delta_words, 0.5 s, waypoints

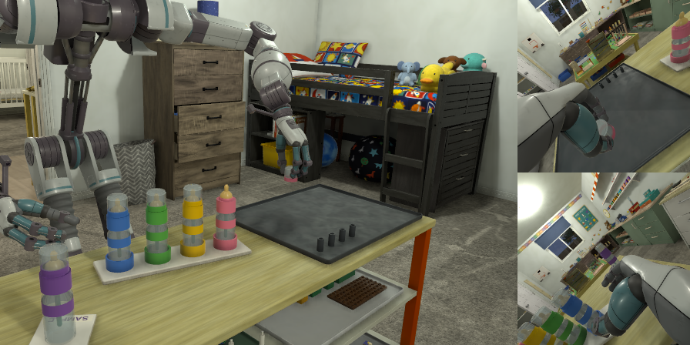R -408 406 942, 97 25 7, 7 0 -100, 73, tips 21 11 153, 30 105 155, 6 104 154. L 115 385 1419, 0 100 0, -62 0 78, 33, tips 22 -29 153, 30 -80 155, 5 -84 155. Base. Camera 509, 1 27 96, 100 -4 0

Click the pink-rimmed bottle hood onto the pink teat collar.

R right 0 open 1t500500500i500501500m500500500 L left 87 up 68 near 159 cw 10 close 15t502474494i499516495m501509497 B500500500
